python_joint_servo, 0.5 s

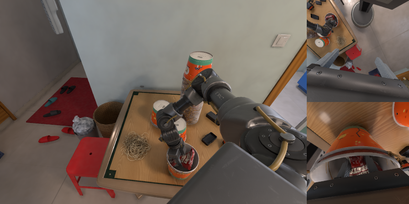R joints 73 45 -125 104 -66 -10 -58, 305 -401 95, -34 -17 -93, 45 -89 0, 41. L joints 160 -10 -146 67 76 93 -69, 386 -27 783, 0 0 -100, 0 100 0, 110. Torso joints 890. Camera 115 -54 834, 58 -47 -66, -63 -78 0
right.servo_j([1.282, 0.791, -2.183, 1.809, -1.151, -0.177, -1.009])
right.gripper.move(0.041)
left.servo_j([2.787, -0.178, -2.554, 1.165, 1.329, 1.628, -1.203])
left.gripper.move(0.110)
torso.move(0.890)

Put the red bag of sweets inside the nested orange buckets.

right.servo_j([1.288, 0.757, -2.169, 1.769, -1.162, -0.149, -1.011])
right.gripper.move(0.040)
left.servo_j([2.787, -0.178, -2.554, 1.166, 1.330, 1.627, -1.203])
